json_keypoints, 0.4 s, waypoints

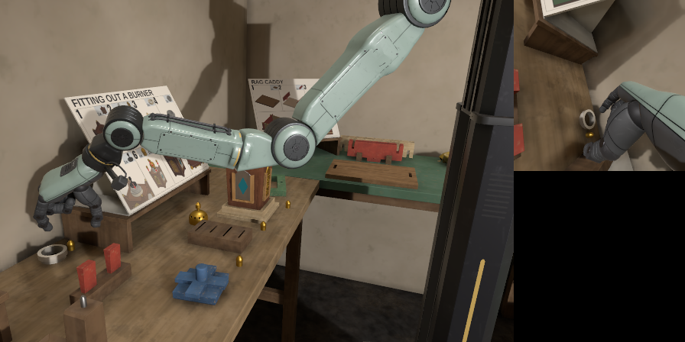R 732 360 98, 23 -29 -93, 81 58 2, 49, tips 19 9 148, 19 103 150, 8 52 90, -13 48 80. Base. Camera 126 938 455, 29 -91 -30, -95 -31 2
{"arm": {"points": [703.7, 395.1, 209.5, 703.3, 339.8, 97.5, 759.9, 380.0, 99.0], "thumb": [19.4, 9.3, 148.4], "index": [19.5, 103.1, 149.9], "middle": [8.3, 52.5, 89.8], "ring": [-13.5, 48.2, 79.6]}, "base": [0.0, 0.0, 0.000]}

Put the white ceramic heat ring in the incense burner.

{"arm": {"points": [703.8, 395.1, 184.1, 703.4, 339.7, 72.1, 760.0, 380.1, 73.6], "thumb": [19.3, 9.5, 148.4], "index": [18.8, 103.4, 149.9], "middle": [8.3, 52.5, 89.9], "ring": [-13.5, 48.3, 79.2]}, "base": [-0.1, 0.0, 0.000]}
